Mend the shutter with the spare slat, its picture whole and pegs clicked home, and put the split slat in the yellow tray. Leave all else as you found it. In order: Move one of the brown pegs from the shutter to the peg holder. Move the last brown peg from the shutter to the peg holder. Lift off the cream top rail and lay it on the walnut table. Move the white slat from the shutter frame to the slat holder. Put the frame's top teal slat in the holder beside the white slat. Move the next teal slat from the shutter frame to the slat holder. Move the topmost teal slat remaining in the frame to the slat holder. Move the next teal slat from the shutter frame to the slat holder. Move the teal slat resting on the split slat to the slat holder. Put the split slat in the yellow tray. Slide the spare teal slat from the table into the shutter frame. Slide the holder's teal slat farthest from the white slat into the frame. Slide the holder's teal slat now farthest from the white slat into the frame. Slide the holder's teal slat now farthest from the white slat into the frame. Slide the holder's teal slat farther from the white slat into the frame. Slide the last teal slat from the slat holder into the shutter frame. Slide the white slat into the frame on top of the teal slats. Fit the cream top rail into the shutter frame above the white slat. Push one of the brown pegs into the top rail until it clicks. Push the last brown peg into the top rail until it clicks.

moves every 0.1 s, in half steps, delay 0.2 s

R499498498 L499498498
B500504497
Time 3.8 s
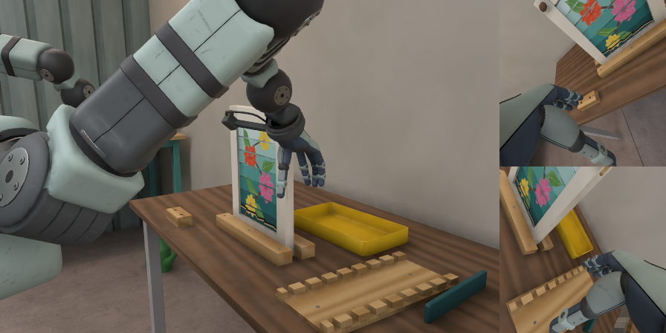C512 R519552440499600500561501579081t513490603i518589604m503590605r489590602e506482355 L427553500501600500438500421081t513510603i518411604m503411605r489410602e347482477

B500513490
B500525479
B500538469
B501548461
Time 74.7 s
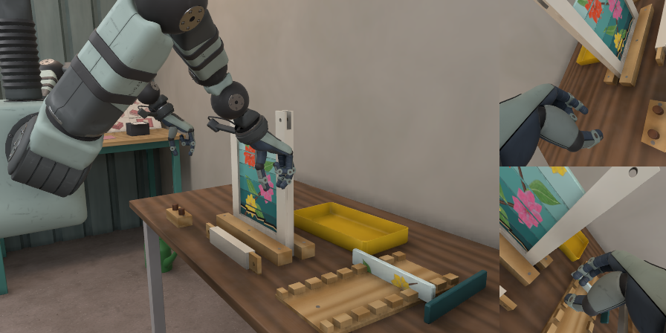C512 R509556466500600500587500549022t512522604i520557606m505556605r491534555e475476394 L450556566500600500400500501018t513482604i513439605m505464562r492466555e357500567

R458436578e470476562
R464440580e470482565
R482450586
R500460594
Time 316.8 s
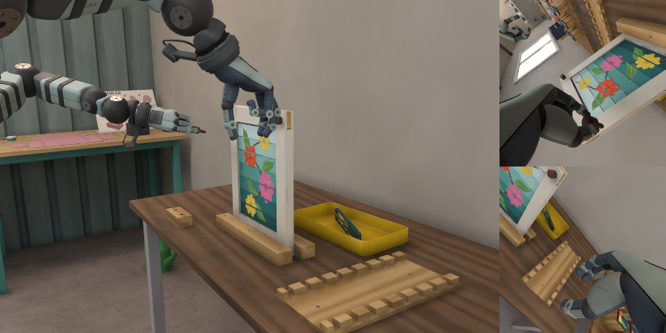C512 R499524421500600500587500550040t513513604i520565606m505566605r492534555e437481355 L463534531581525552445506583005t513473604i513448605m505462552r492464547e346502551

L542466496521508478500
L547478507513506485500
L541492515e535510496
L522498511501500498500
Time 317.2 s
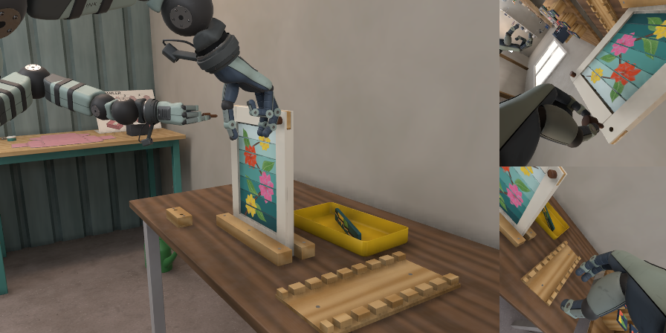C512 R499524421500600500587500550040t513513604i520565606m505566605r492534555e437481355 L472526529587502549451501587005t513473604i513448605m505462552r492464547e352503551

L505498504501500498500
hold
hold
hold
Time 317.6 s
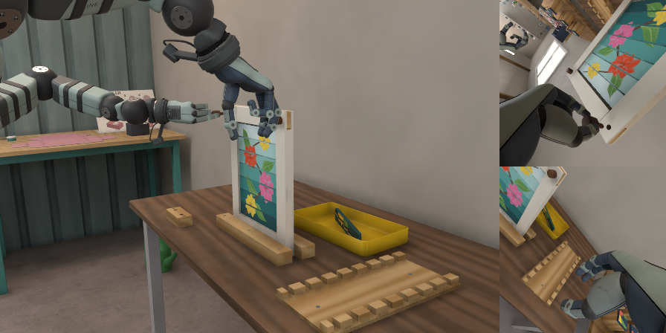C512 R499524420500600500587500550040t513513604i520565606m505566605r492534555e437481355 L476526531588500548452500588005t513473604i513448605m505462552r492464547e357505550

hold
L497500500
L496500502
hold
hold
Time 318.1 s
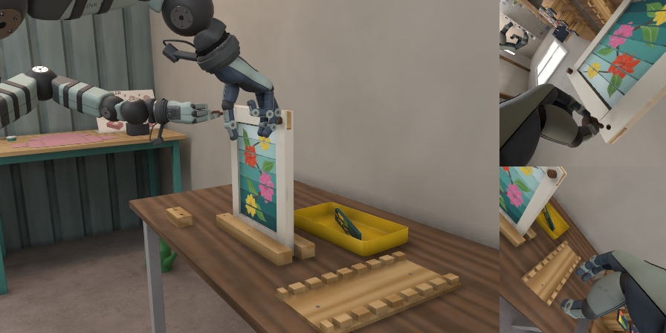C512 R499524420500600500587500550040t513513604i520565606m505566605r492534555e437481355 L476526531588500548452500588005t513473604i513448605m505462552r492464547e357505550

hold
L506498502
L512498504
L515500503
L513500502t500488496
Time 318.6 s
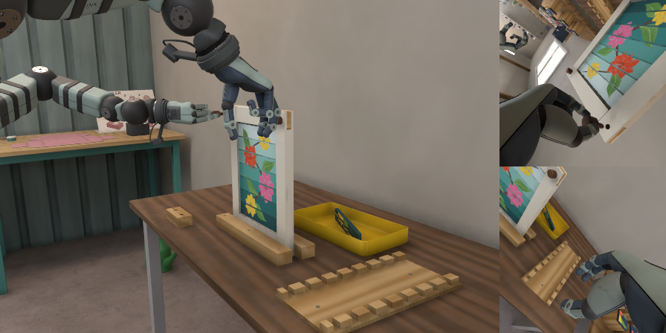C512 R499524420500600500587500550040t513513604i520565606m505566605r492534555e437481355 L476526531588500548452500588005t513473604i513448605m505462552r492464547e357505550

L508498503
L503498502
L503498502
L503500502
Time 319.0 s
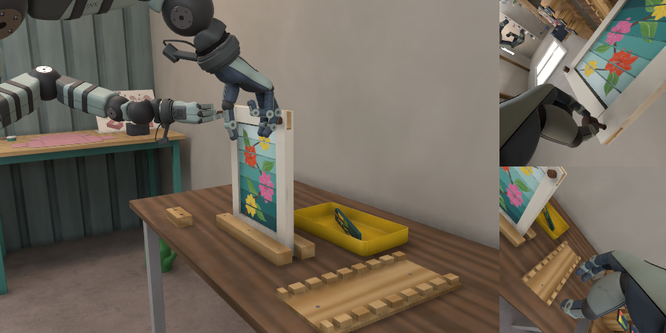C512 R499524420500600500587500550040t513513604i520565606m505566605r492534555e437481355 L480526532588500548452500588005t513473604i513448605m505462552r492464547e360505550

L505500504
L505498504
L505498504
L505498504
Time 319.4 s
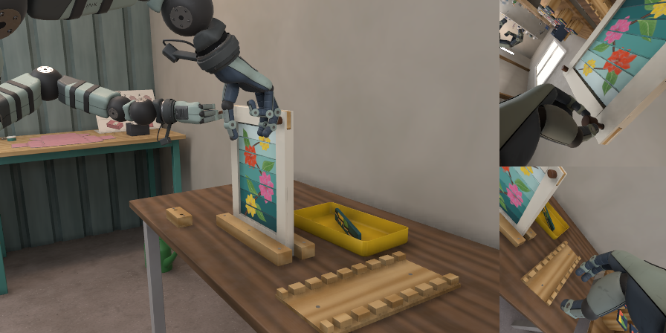C512 R499524420500600500587500550040t513513604i520565606m505566605r492534555e437481355 L481526533588500548452500588005t513473604i513448605m505462552r492464547e361505549

L503498502
L502498501
hold
hold
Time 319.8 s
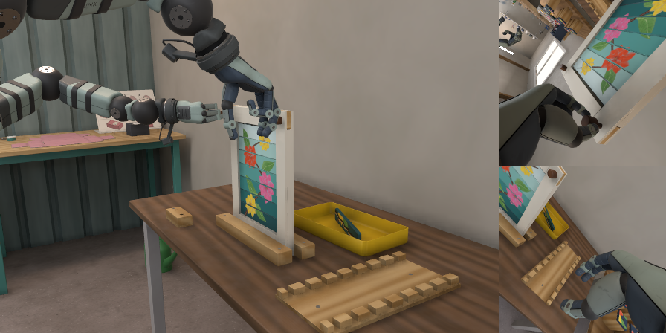C512 R499524420500600500587500550040t513513604i520565606m505566605r492534555e437481355 L482526534588500548452500588005t513473604i513448605m505462552r492464547e362505549

L500500503501504498500t502480493i504521491m500500501r500500501
L499500504501508498500t504471487i506529485
L499498504501506498500t504471486i506529484
L500498503t504470486i506530484
L502498501500502500500r500500499
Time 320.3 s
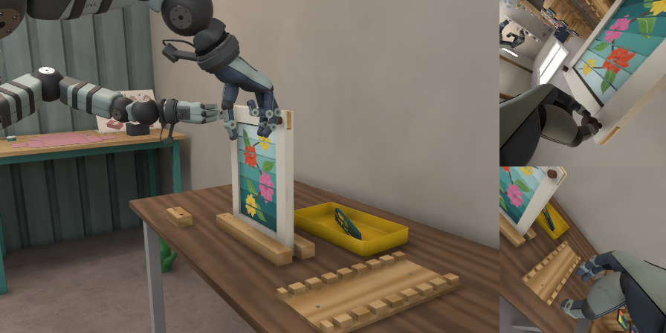C512 R499524421500600500587500550040t513513604i520565606m505566605r492534555e437481355 L482526534589499545455500589004t513472604i513449605m505462553r492464548e362505549

L502498501
L502498504
L504500505
L505500504
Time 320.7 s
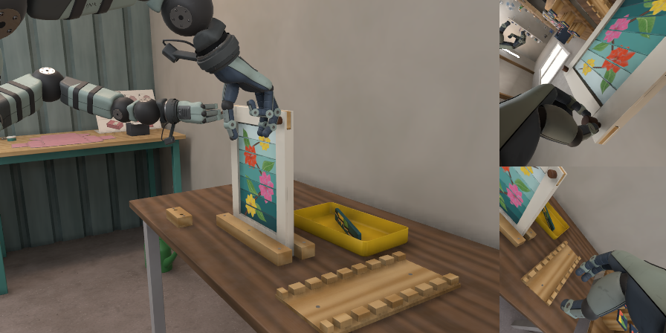C512 R499524420500600500587500550040t513513604i520565606m505566605r492534555e437481355 L482526534590499544456500590004t513472604i514449605m505462553r492464547e362506549

L503498502
hold
L503498502
hold
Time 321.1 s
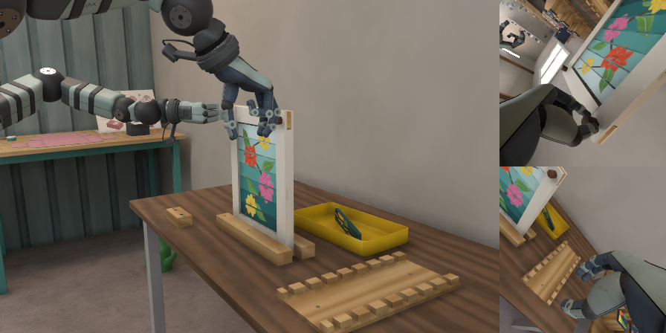C512 R499524420500600500587500550040t513513604i520565606m505566605r492534555e437481355 L483526535590499544456500590004t513472604i514449605m505462553r492464547e363506549

hold
Lt503477490i504523489
Lt501492497i501508497
L499498502t500501500i500499500
hold
Lt500501500
Lt500501500i500500499
Lt500503500i500498500
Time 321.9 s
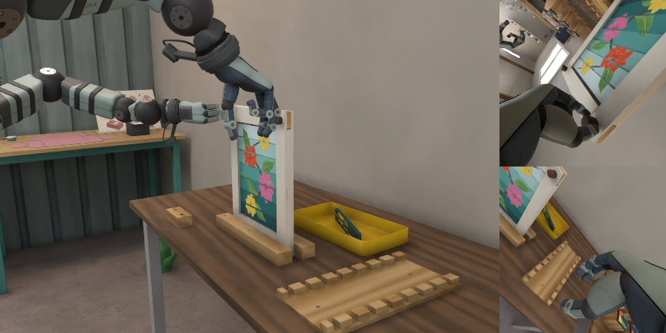C512 R499524420500600500587500550040t513513604i520565606m505566605r492534555e437481355 L483526535590499544456500590007t512474604i513447605m505462553r492464547e363506549

Lt500508500i500493500m500501502r500501502
Li499491500m500500503r500502505
L498498499i499495500m500500505r500502507
Lm500500505r500501505
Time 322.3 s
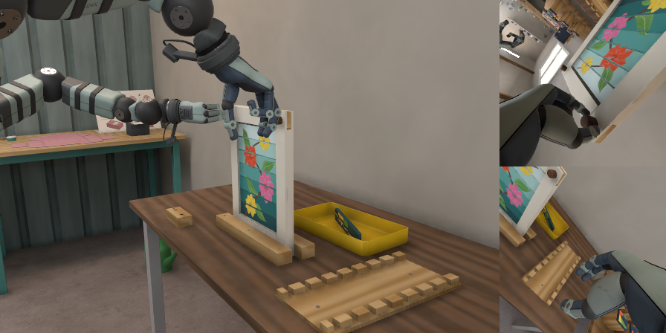C512 R499524420500600500587500550040t513513604i520565606m505566605r492534555e437481355 L483526535590499544456500590011t512477604i513444605m505462554r492464547e363506549

Lm500500505r500500504
Lm500500502
Lm500500502
L494498498r500500501
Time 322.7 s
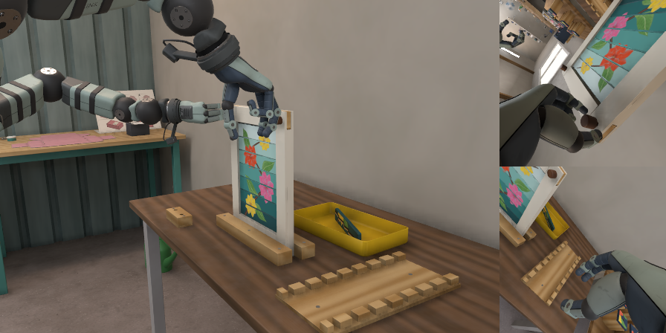C512 R499524420500600500587500550040t513513604i520565606m505566605r492534555e437481355 L484526535590499544456500590019t512482604i512439605m505463559r492466554e363506549

L483498490
L469500482m500500501
L463498480
L466498482
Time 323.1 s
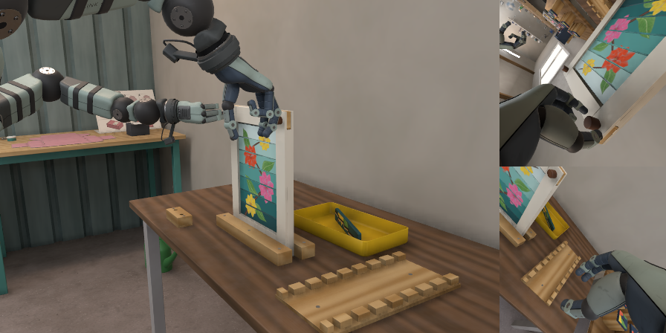C512 R499524420500600500587500550040t513513604i520565606m505566605r492534555e437481355 L481526534590499544456500590019t512482604i512439605m505463561r492466555e362506549

L480500490m500500501
L494500495
L498498499
hold
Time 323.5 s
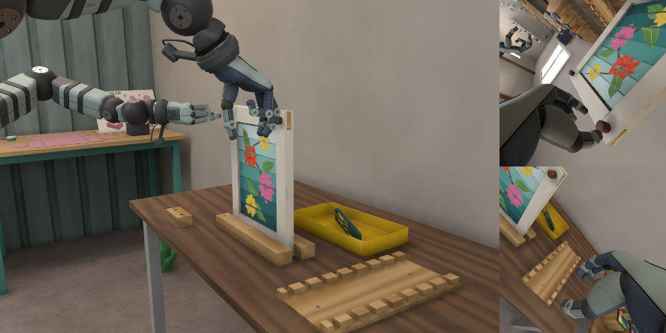C512 R499524420500600500587500550040t513513604i520565606m505566605r492534555e437481355 L476526531590499544456500590019t512482604i512439605m505463562r492466555e357505551

hold
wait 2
L497498498
hold
L497498500
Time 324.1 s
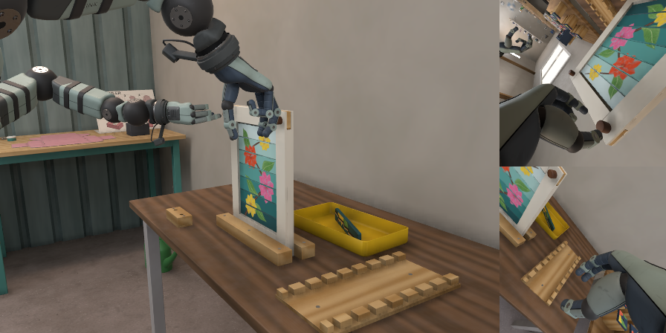C512 R499524420500600500587500550040t513513604i520565606m505566605r492534555e437481355 L476526531590499544456500590019t512482604i512439605m505463562r492466555e357505550

hold
hold
Lt504498501i500497500m500500501
Lt525486498i500484499m499498514r500501506
Lt541469488i503464493m498477538r499493528
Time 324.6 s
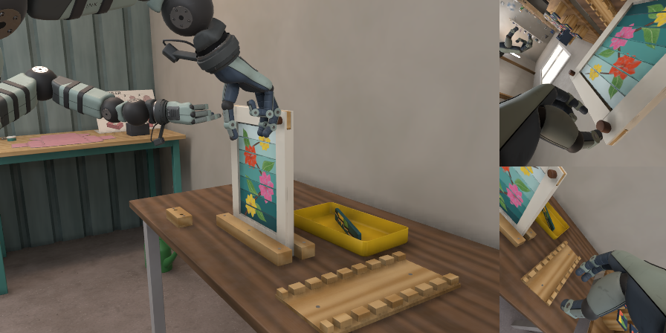C512 R499524420500600500587500550040t513513604i520565606m505566605r492534555e437481355 L476526531590499544456500590019t512482604i512439605m505463562r492466555e357505551

Lt540454474i505450482m497434538r496458545
Lt518447463i508460481m499416514r494421527
Lt495455466i507479486m500429486r495419499
Lt491475480i505492493r497448481
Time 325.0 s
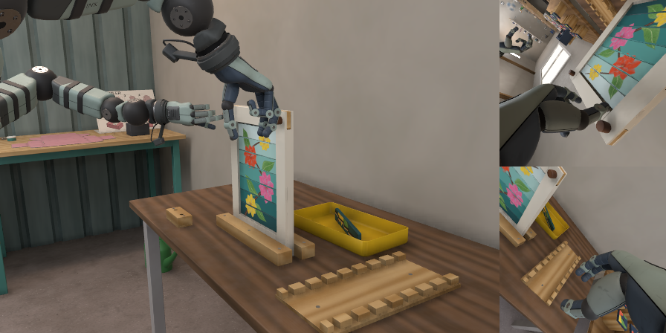C512 R499524420500600500587500550040t513513604i520565606m505566605r492534555e437481355 L476526531590499544456500590021t552457595i514405600m503443600r491460584e357505551

Lt495491493i501500500m501489490
Lt498506505i496518514m500515510r500502501
Lt494518511i493546523m500557517r501536517
Lt484529511i494566517m501584491r504574504
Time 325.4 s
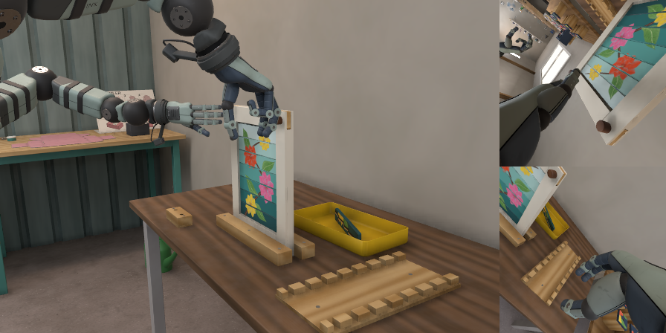C512 R499524420500600500587500550040t513513604i520565606m505566605r492534555e437481355 L476526531590499544456500590025t551415563i521383586m503373587r485380584e357505551

Lt474536502i497558506m502569466r506576472
Lt475531495m503536459r505550458
hold
Lt490511496i500502499r501503489
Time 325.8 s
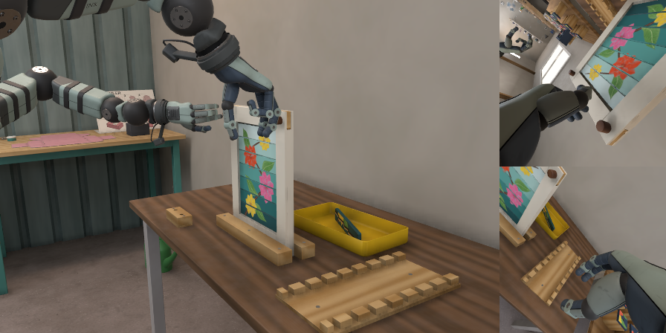C512 R499524420500600500587500550040t513513604i520565606m505566605r492534555e437481355 L476526531590499544456500590000t537441575i514444608m504454587r489450590e357505551

Li500503499m500501497r500501495
L503496502500496500500i500501500r500500496e507506500
L512494507499492502500t499501499i501503499
L520496510499492502500i500502499
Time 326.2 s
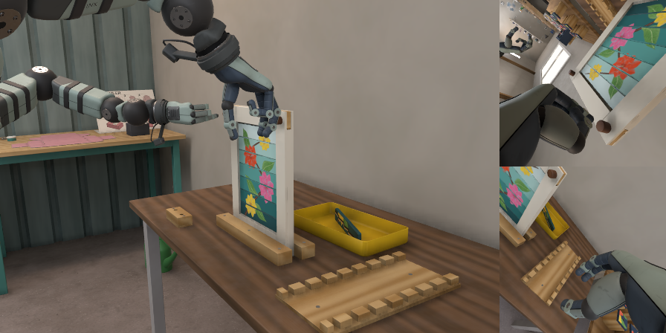C512 R499524420500600500587500550040t513513604i520565606m505566605r492534555e437481355 L476526531590499544456500590000t519462569i514457605m505463563r492467559e357505551

L520496510
L519498511502498501500
L519498514
L520496520i499496501
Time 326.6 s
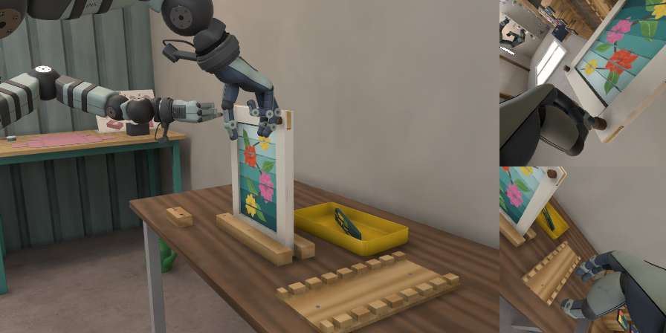C512 R499524420500600500587500550040t513513604i520565606m505566605r492534555e437481355 L480525533588500548452500588000t518463568i515462604m505464562r492466555e360505550

L522496521i499495502
L516498522i499494502
L516502526
hold
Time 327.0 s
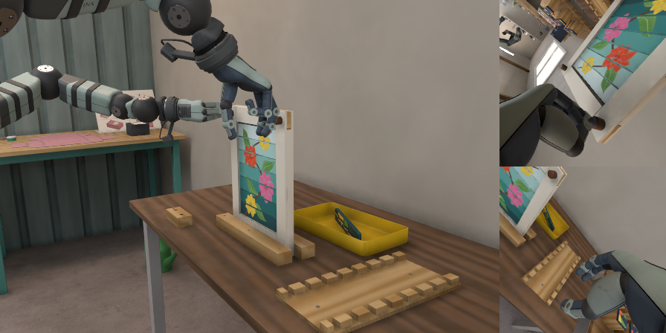C512 R498524420500600501587500550040t513513604i520565606m505566605r492534555e437481355 L482525534588500548452499588000t518464568i515464603m505464562r492466555e363504549

L517498525i499493502
Li499492502
L517502525
L511502523i498490503
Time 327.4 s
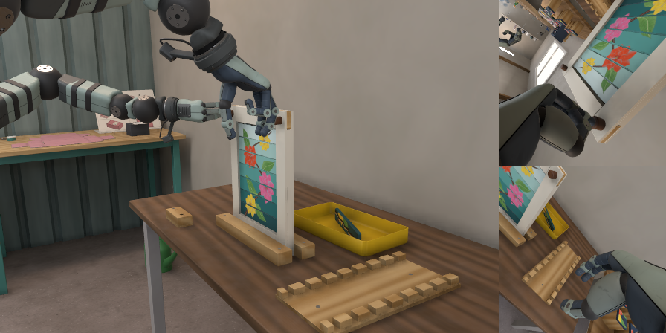C512 R498524420500600501587500550040t513513604i520565606m505566605r492534555e437481355 L482525534588500547453500588000t518464568i515464603m505464562r492466555e363505549

L503502512i498490503
L492500501i498490503
L479498487i499493502
L460498473i499494501
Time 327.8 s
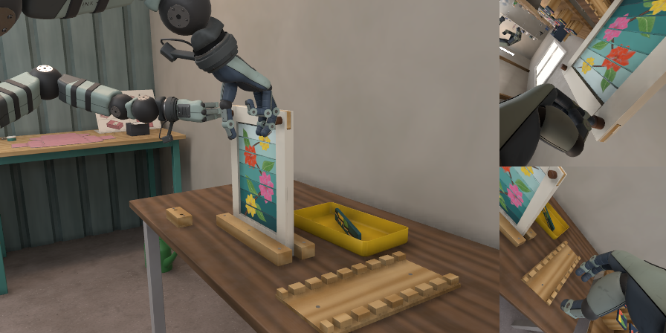C512 R499524420500600501587500550040t513513604i520565606m505566605r492534555e437481355 L482525534588500548452500588000t518463568i515461604m505464562r492466555e362504549

L438494462i500502499e456502513
L431494462
L439496468i501504499
L459500478i500501500
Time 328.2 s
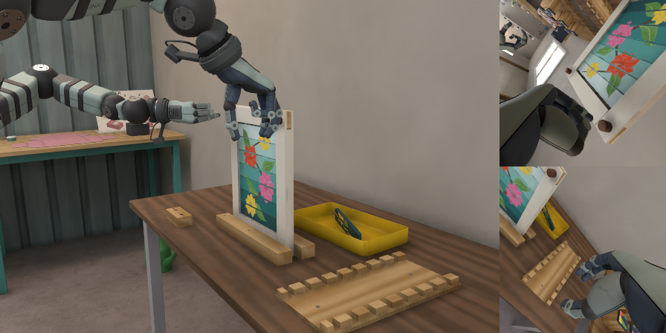C512 R500524421500600500587500550040t513513604i520565606m505566605r492534555e437481355 L475526530587500549451499587000t518463568i514455606m505464562r492466555e356504550

L481500489i500501500
Li500502500
hold
hold
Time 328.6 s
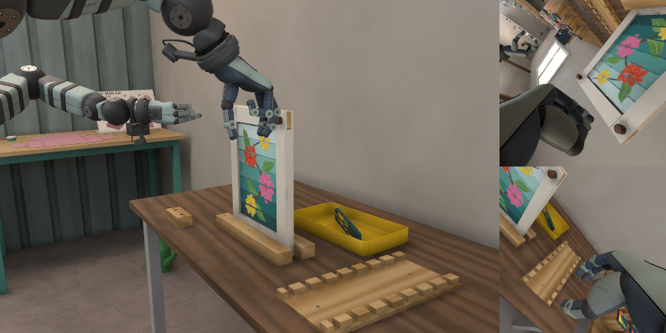C512 R499524421500600500587500550040t513513604i520565606m505566605r492534555e437481355 L466525525587500549451499587000t518463568i514458605m505464562r492466555e349504552

Lt500500502i500498501m500500501
Lt499502515i499485504m499499510r500501504
Lt497516532i500467504m498488530r499499521
Lt496536534i501459500m498469539r498477543
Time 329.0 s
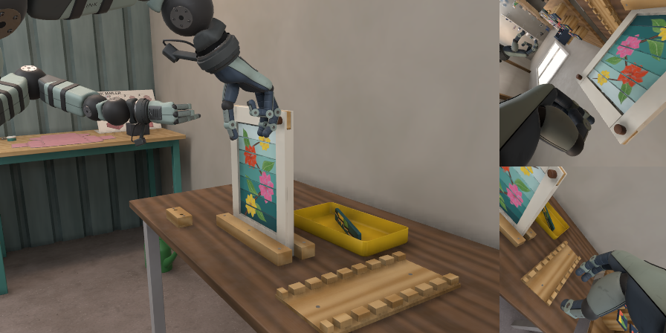C512 R499524420500600500587500550040t513513604i520565606m505566605r492534555e437481355 L466525525587500549451499587000t518463568i514460605m505464562r492466555e349504552

Lt496544522i504465497m499451532r498454543
Lm500461515r499445525
Lt499519498m500476502r500466506
Lm500489499r500482498
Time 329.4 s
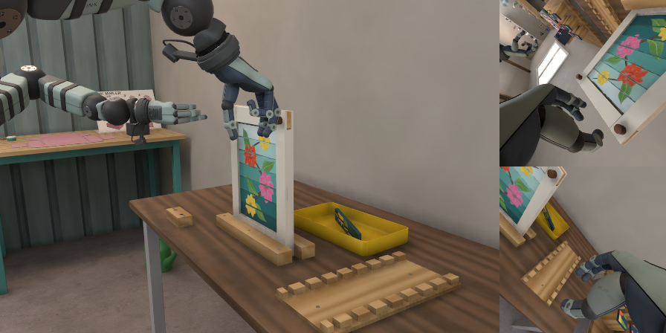C512 R499524420500600500587500550040t513513604i520565606m505566605r492534555e437481355 L466525525587500549451500587051t514492605i515420607m503437603r490449597e349504552

hold
Lt500501500
hold
hold
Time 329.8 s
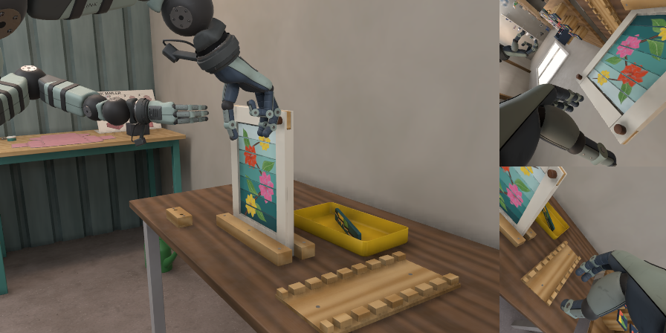C512 R499524420500600500587500550040t513513604i520565606m505566605r492534555e437481355 L466525525587500549451500587081t513510603i518413605m503412605r490412603e349504552

hold
hold
hold
hold
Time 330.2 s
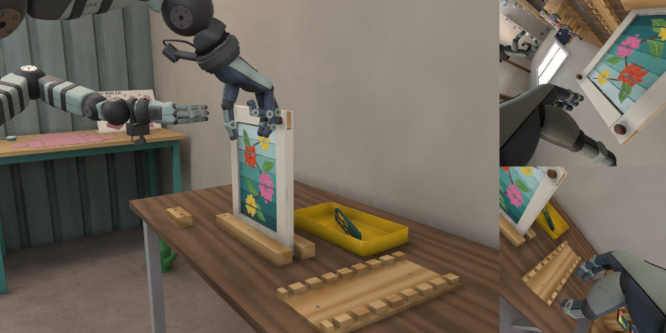C512 R499524420500600500587500550040t513513604i520565606m505566605r492534555e437481355 L466525525587500549451500587081t513511603i518413605m503411605r490411602e349504552

hold
hold
hold
hold
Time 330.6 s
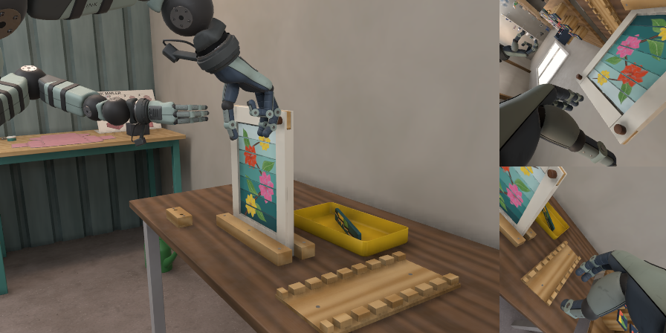C512 R499524420500600500587500550040t513513604i520565606m505566605r492534555e437481355 L466525525587500549451500587081t513511603i518413605m503411605r490411602e349504552

done
